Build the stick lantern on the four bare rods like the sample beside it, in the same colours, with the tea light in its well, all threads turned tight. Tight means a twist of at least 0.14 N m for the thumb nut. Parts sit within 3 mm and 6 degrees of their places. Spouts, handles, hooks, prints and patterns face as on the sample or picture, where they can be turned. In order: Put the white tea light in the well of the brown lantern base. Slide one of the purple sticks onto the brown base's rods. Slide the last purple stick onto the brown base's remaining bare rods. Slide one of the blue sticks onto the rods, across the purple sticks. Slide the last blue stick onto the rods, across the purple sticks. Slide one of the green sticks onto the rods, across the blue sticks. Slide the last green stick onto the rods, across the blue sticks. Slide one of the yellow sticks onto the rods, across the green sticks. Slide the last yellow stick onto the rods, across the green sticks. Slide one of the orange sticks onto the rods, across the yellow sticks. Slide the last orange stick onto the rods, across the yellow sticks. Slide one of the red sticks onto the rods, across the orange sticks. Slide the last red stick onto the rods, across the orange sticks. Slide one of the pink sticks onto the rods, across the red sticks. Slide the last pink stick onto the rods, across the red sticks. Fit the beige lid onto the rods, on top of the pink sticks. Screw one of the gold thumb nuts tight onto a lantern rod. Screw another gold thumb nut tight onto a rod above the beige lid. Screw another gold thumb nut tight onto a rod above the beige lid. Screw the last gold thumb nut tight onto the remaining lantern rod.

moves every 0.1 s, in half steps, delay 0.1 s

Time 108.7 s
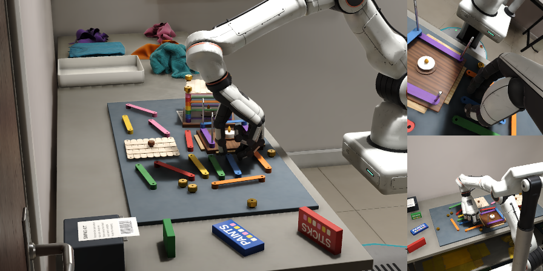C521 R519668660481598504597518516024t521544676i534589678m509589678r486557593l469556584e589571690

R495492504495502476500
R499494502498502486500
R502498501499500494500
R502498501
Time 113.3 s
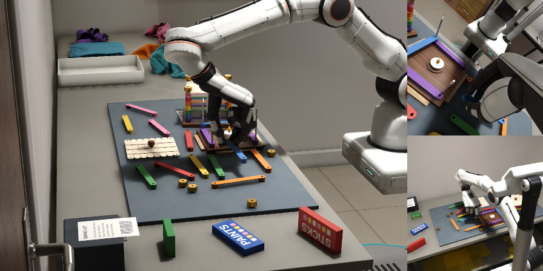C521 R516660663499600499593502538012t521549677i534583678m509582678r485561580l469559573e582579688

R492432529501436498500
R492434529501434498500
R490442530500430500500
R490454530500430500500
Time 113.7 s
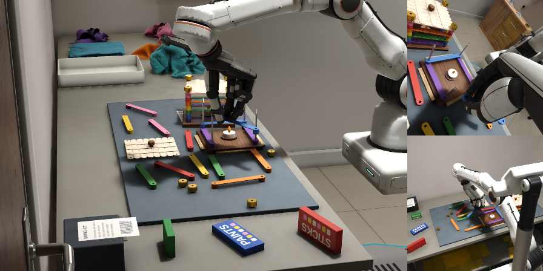C521 R514645668501600497565502576012t521549677i533583678m509582678r485561580l469559573e588573688

R490468530500430500500
R489480532498430499500
R490488530497432500500
R490490527496436502500
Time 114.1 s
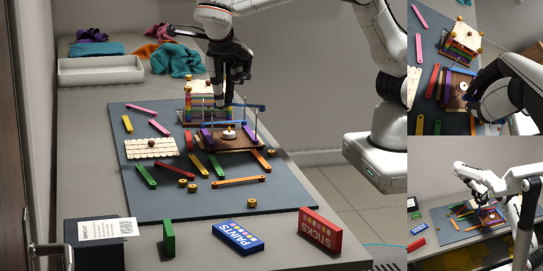C521 R512638674504600496519503598012t521549677i533583678m509582678r485561580l469559573e599564692

R495492521498450503500
R497496515499466502500
R499498509499482502500
hold
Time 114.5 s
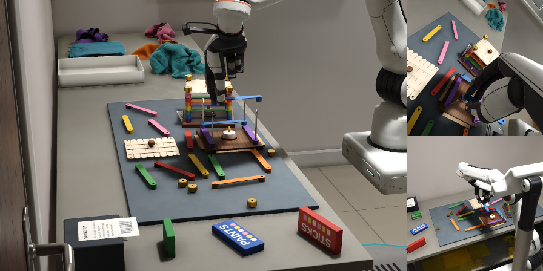C521 R510637679506600496481505598012t521549677i533583678m509582678r485561580l469559573e609558697

hold
hold
R500512493496500502500
R499524487493498502500
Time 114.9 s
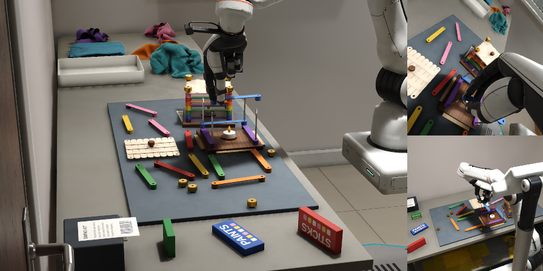C521 R510637679505600496479505598012t521549677i533583678m509582678r485561580l469559573e610558698

R500522493
R502512501
R501506506
R501504506
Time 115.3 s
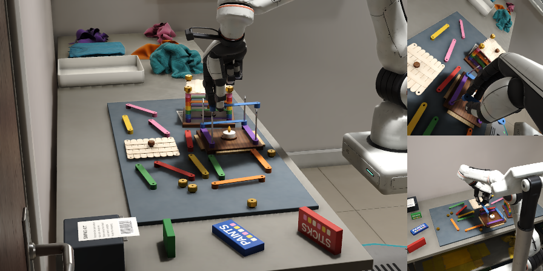C521 R509642677504600493478508597012t521549677i533583678m509582678r485561580l469559573e610558697

R501504506
R501506506
R500508503
R502508501
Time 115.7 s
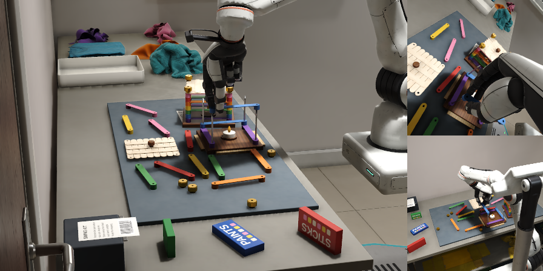C521 R509643678504600493478508597012t521549677i533583678m509582678r485561580l469559573e610558698

hold
hold
hold
R502520501
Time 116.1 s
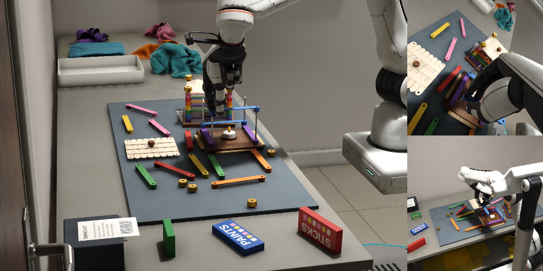C521 R509644678504600493478508597012t521549677i533583678m509582678r485561580l469559573e610558698

R502546501
R502564501
R502566501
R502562501
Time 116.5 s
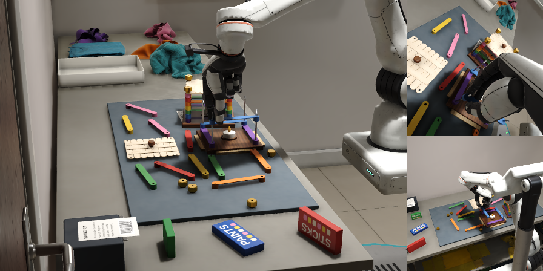C521 R509653678505600493478508597012t521549677i533583678m509582678r485561580l469559573e608559697

R500554503
R503528502
R503508502
hold
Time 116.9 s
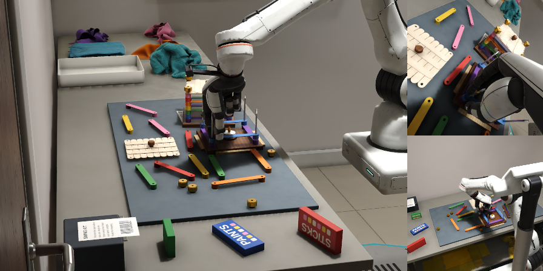C521 R509664678505600493478508597012t521549677i533583678m509582678r485561580l469559573e605560695

hold
Rt500507498i500498499m500496498
R500500503t500502499i500499499m500499499
R500502503t500499500i500501500m500501500
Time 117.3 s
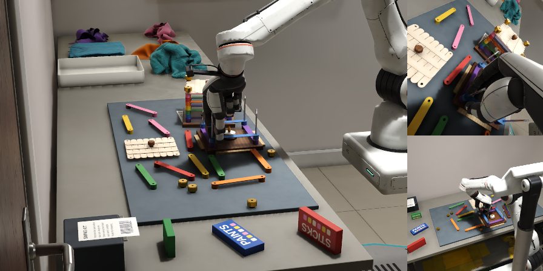C521 R509664678504600493478508597012t521549677i534583678m509583678r485561580l469559573e605560695

R502502501t500499500i500501500m500501500
Rt500498500i500502500m500502500
R502498501t500498500i500503500m500503500
R502496501t500495500i500507501m500506500r500499502l500499502
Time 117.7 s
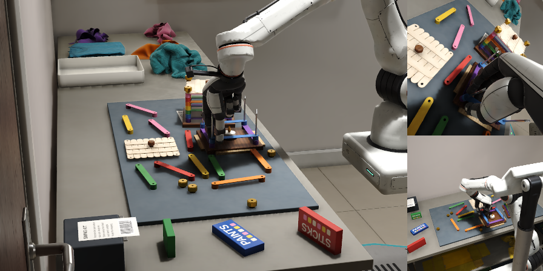C521 R509665678504600493478508597016t521547677i534584678m509584678r485561580l469559573e605560695

R502490501i500508501m500506500r500500505l500500504
R502476501r500498505l500498504
R502460501i500501500r500497509l501498508
R500430500
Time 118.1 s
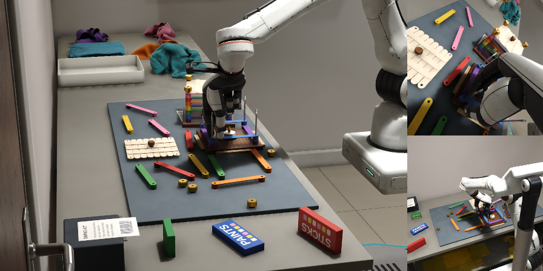C521 R509661678504600493478508597028t521542677i534592679m509591678r485560585l468558577e606560696

R498406496499496502500r500501505l501500504
R489406485500484503500r500500503l501500502
R478424466500470503500r500500503l501500502
R464460447500454503500r500499502
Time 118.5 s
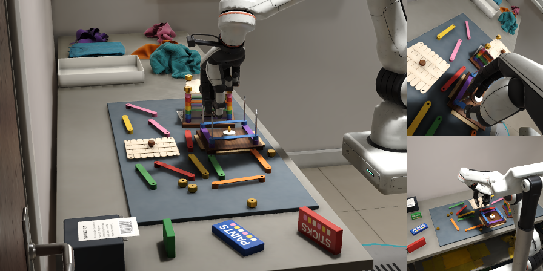C521 R507643675503600493470508595028t521542677i533591678m509591678r486558592l469557583e610558697

R455494433500442503500r500499502l501499501
R450520426501436506500
R448532425500432507500
R448538425498432506500
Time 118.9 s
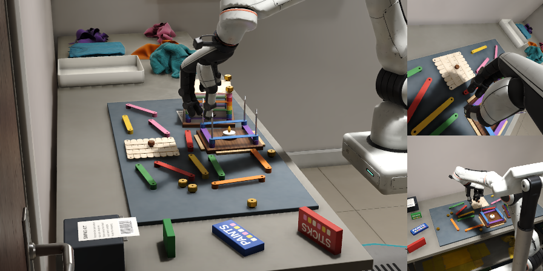C521 R497643661504600496432506573028t521542677i534591678m509591678r486557594l470556584e609559695

R448540425498434506500
R448538422497432508500
R449538423495432506500
R449536428496436505500
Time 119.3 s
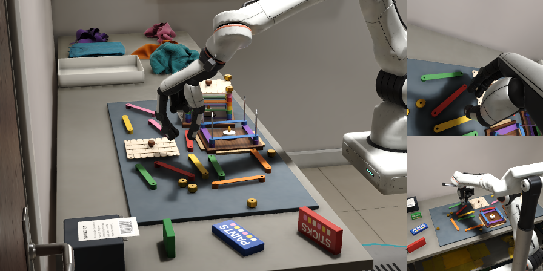C521 R485652644504600499405504531028t521542677i534591678m509591678r486557594l470555584e604562691

R451536432496438505500
R454532437496442505500
R458530442496448505500
R465528450496456505500
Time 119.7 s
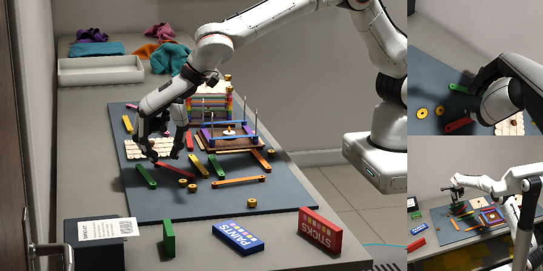C521 R475660630503600501401503487028t521542677i534591678m509591678r486557594l470555584e594568688

R471528459495464504500
R480524473496474502500
R488518486496486502500
R495508494496494502500
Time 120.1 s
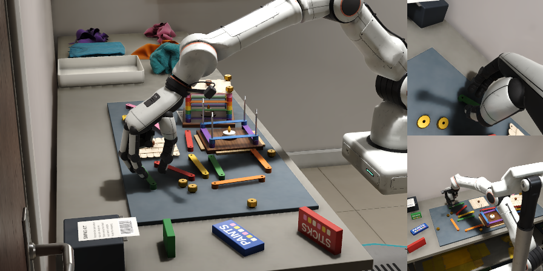C521 R469666622502600502407503463028t521542677i534591678m509591678r486557594l470555584e586576685

hold
hold
hold
R502510504
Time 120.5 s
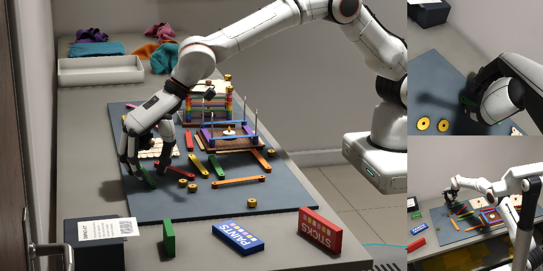C521 R468666621502600500408502462028t521542677i534591678m509591678r486557594l470555584e586576685

R502522504
R502526504
R500518503
R500508503
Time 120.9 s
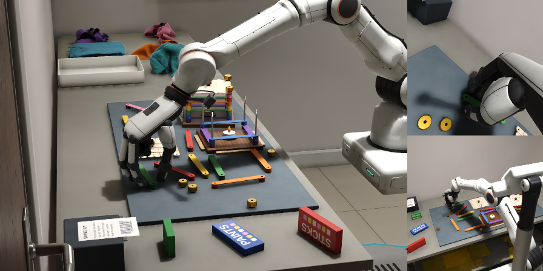C521 R468671621502600500407502462028t521542677i534591678m509591678r486557594l470555584e585577685

hold
hold
Rt501506500i500494500m500495500
hold
Ri500493500m500495500
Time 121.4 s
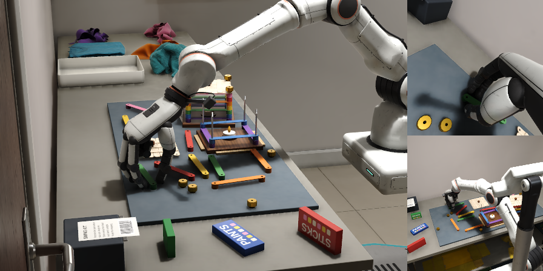C521 R468671621501600500407501462023t521545677i534589679m509589678r486557594l470555584e585577685

Rt500505500i500492499m500495500
Rt500505500i500492499m500495500
Rt500502500i500492499m500495500
Rt500503499i499497499m500499499r500500499
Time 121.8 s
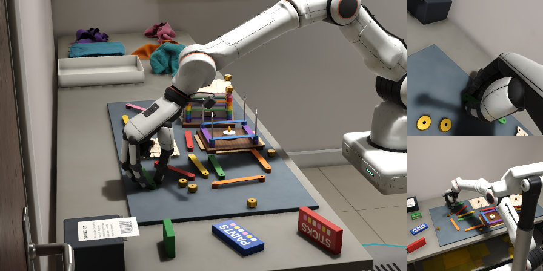C521 R468671621501600500407501462014t522549677i534583679m509583678r486557594l470555584e585577685

Rt500508497i499496498m500498498r500501497l500500498
Rt501512496i498496498m500497498r500500496l501500496
Ri499495498r500500496
R503498502i499494498m500495498r500500496l501501496
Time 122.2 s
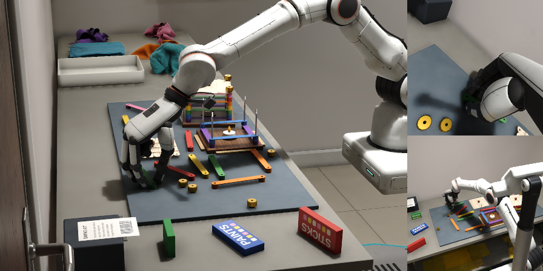C521 R468671621501600500407501462012t521550676i534583678m509584678r486557591l470556581e585577685

R503496502r500500496l501501496
R502490501r500501496
R502482501m499495498r500501496l500501497
R502482501r500501496l500501497
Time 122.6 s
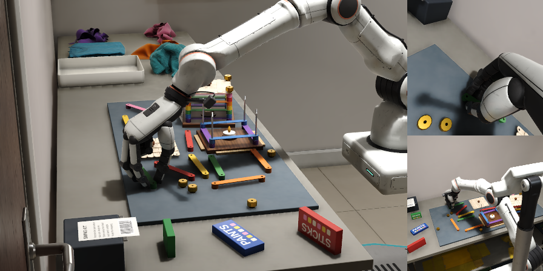C521 R468670621501600500407501462012t521550676i534583678m509584678r486557586l470557577e585577685

hold
Rr499501497l500501497
R500498503
Rr499502498l500501498
hold
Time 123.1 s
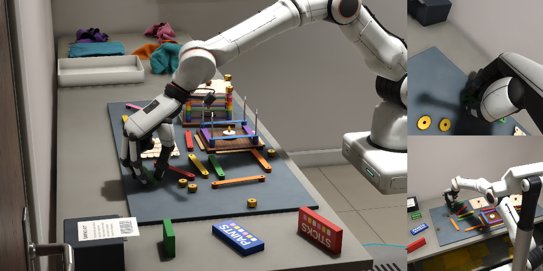C521 R468669621501600500407501462012t521550676i534583678m509583678r486558581l469558573e585577685

R502494504
R508486513500502500500t502510497r500502498l500501500
R517474527
R532460555502504501500
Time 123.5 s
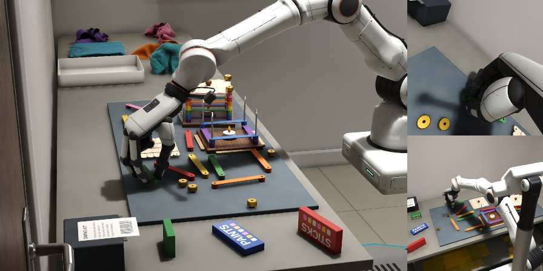C521 R469668622501600500407502463012t521550676i534583678m509583678r485560580l469559572e586576686

R545448580502508501500
R555442597500510500500
R559442600501510498500
R559442605504508498500
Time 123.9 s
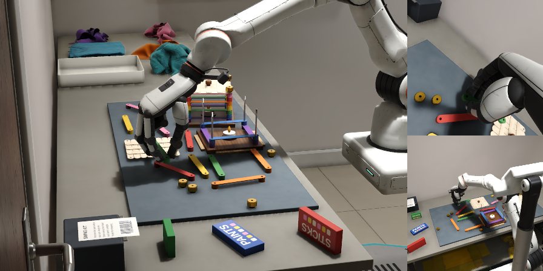C521 R478658637500600500405500467012t522550676i534583678m509583678r486561579l468560572e598564694

R561444604504508498500
R561444604502510497500
R561446604502510497500
R559452602504510498500
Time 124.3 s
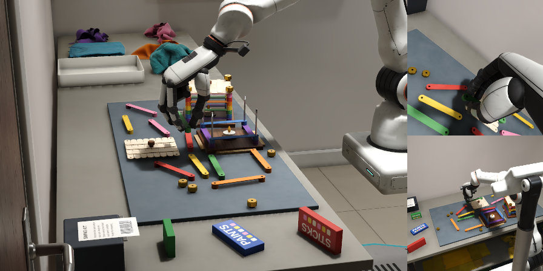C521 R490646659500600501403500474012t522550676i534583678m509583678r486561579l468560572e616555705

R555462594504508498500
R543474573502506497500
R529488548502504497500
R515496523
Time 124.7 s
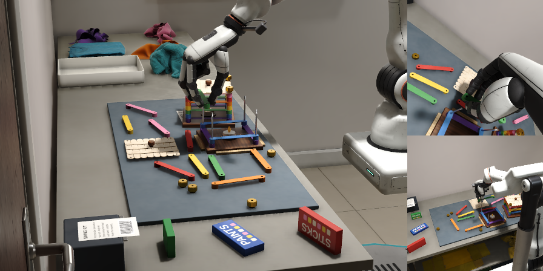C521 R502638678499600501402499480012t522550676i534583678m509583678r486561579l468560572e632551711

R504498508
hold
hold
hold
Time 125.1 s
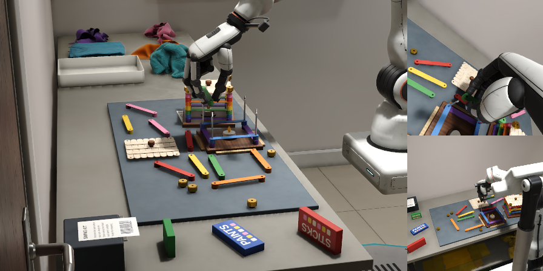C521 R504638681500600502402501481012t522550676i534583678m509583678r486561579l468560572e634551712

hold
R510510500499498502500
R518518499498496503500
R514516501
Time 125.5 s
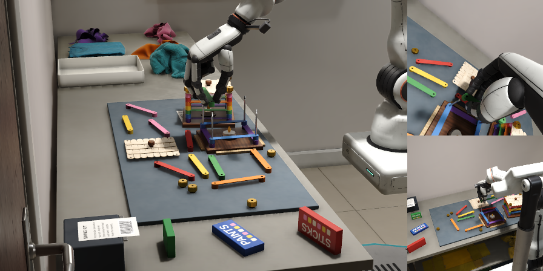C521 R505639681500600502402500480012t522550676i534583678m509583678r486561579l468560572e634551712

R504510501
R497508500
R496506499498500499500
R497504500
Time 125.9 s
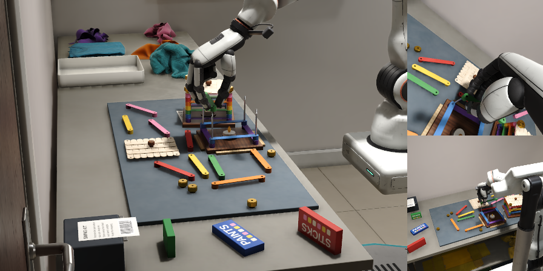C521 R505642681499600502402500479012t522550676i534583678m509583678r486561579l468560572e635551712

R497506500
R500506500
R502508501
hold
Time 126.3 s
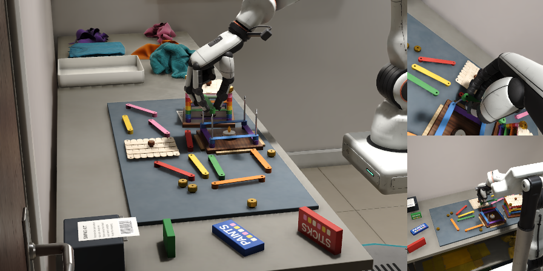C521 R505643680500600501402500479012t522550676i534583678m509583678r486561579l468560572e634551712

hold
hold
R502516501
R502534501
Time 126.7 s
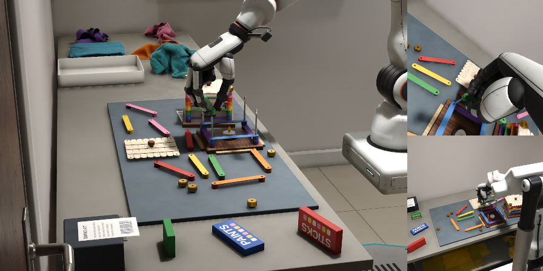C521 R505644680499600501402499479012t522550676i534583678m509583678r486561579l468560572e634551712

R502556501
R502564501
R502560501
R502542501
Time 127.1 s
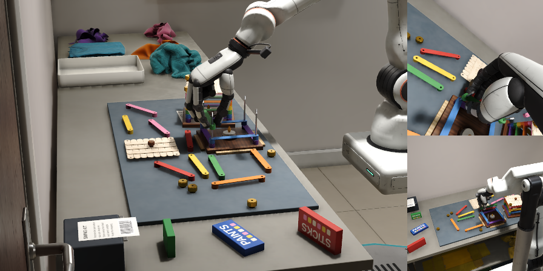C521 R505656681500600501402500479012t522550676i534583678m509583678r486561579l468560572e630551711

R502520501
R502506501
hold
hold
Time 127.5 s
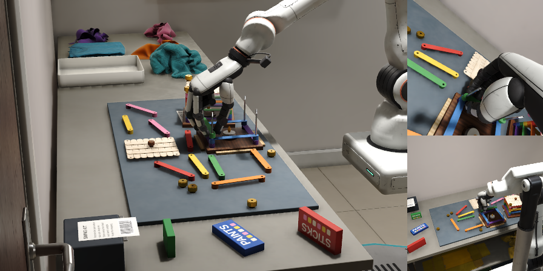C521 R505661680499600501402500479012t522550676i534583678m509583678r486561579l468560572e628551711

Rt501507498i499495498m500496498
R502500501t500502499i500498499m500499499
R500502500t500499500i500501500m500501500
R502502501t500499500i500502500m500502500
Rt500499500i500502500m500502500
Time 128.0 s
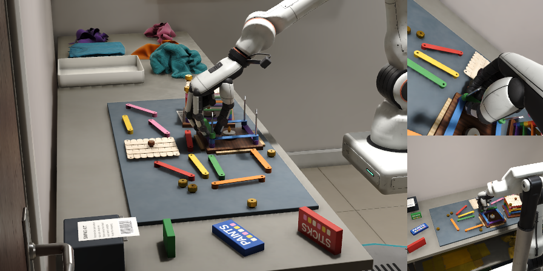C521 R505661680499600501402500479014t522548676i535583678m509584678r486561579l468560572e628551711

R502496501t500498500i500503500m500503500
R500494500t500496500i500504500m500504500
R500490500t500497500i500504500m500503500r500498503l501498503
R502478501i499502500r500499505l500498504
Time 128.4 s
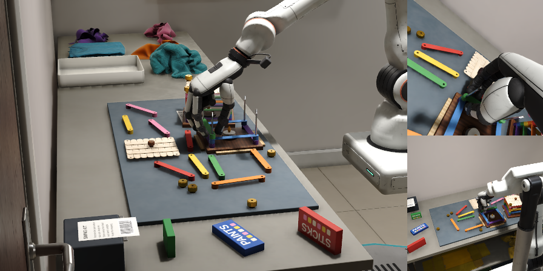C521 R505661680499600501402500479020t521546676i534587678m509587678r486561579l468560572e628551711

R502460501r500495507l501497508
R502432497r500498508l501499505
R503416485r500500506
R509434460r500501505l501500502
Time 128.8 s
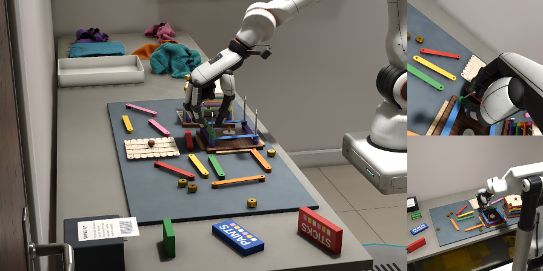C521 R505653680499600501402499479023t521545676i534589678m509589678r486557587l469556579e631551711

R516468435r500500503l500500502
R520510411r500500503l500500502
R524540399500500497500r500500502l500500502
R526560393
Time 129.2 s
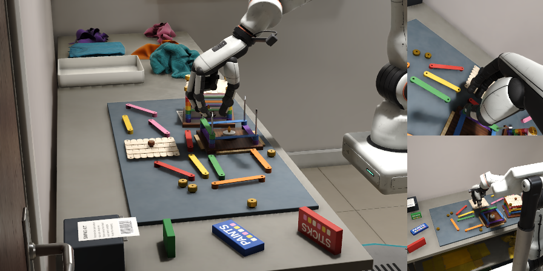C521 R507645667499600501402499479023t521544676i534589678m509589678r486557592l469557582e633551711

R524564396498500499500l501499502
R522564405498500499500
R520560415
R515546442
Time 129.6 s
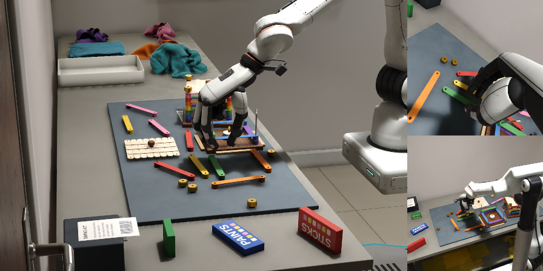C521 R512658645501600502402501479023t521544676i534589678m509589678r486558593l470556584e625552704

R508530469
R504514491496500499500
hold
R500498503
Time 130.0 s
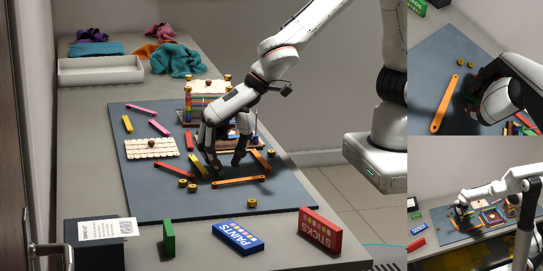C521 R514666635502600501402502479023t521544676i534589678m509589678r486557593l470556584e621554699

hold
hold
hold
R490506500
R481514499
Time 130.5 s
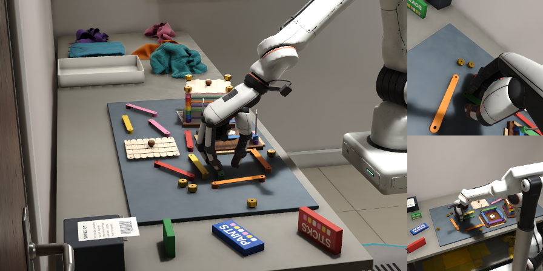C521 R514666635502600500402502479023t521544676i534589678m509589678r486557593l470556584e621554699

R486516499
R499512502
R515504506
R525500506
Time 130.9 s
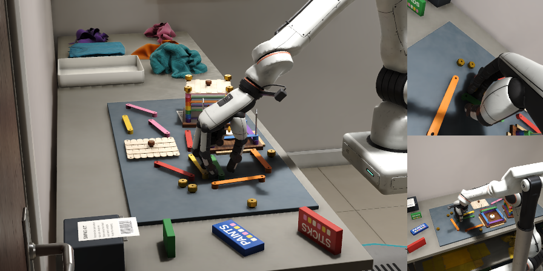C521 R511670635502600500402502479023t521544676i534589678m509589678r486558593l470556584e617555698

R518500506
R505506504
R499506502
R497506500
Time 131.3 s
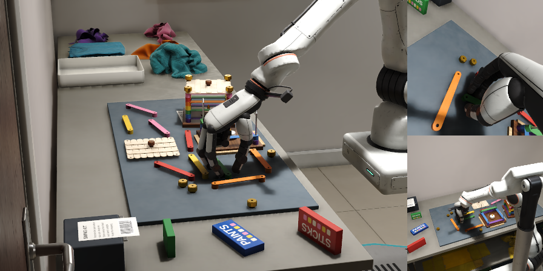C521 R515670636501600500402501479023t521544676i534589678m509589678r486558593l470556584e619554699

hold
hold
hold
Rt500504500i500495500m500495500
hold
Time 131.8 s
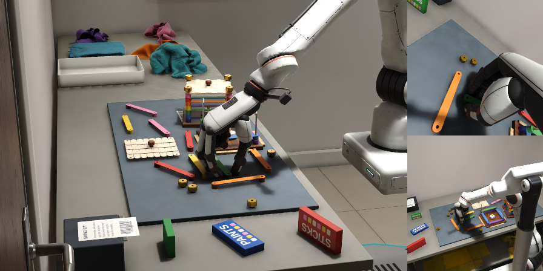C521 R514671636502600500402502479023t521545676i533588678m509589678r486558593l470556584e619555698

Rt500504500i500494500
Rt500504500i500494500m500495500
Rt500499500i500494500m500501500
Ri500493499m500501500
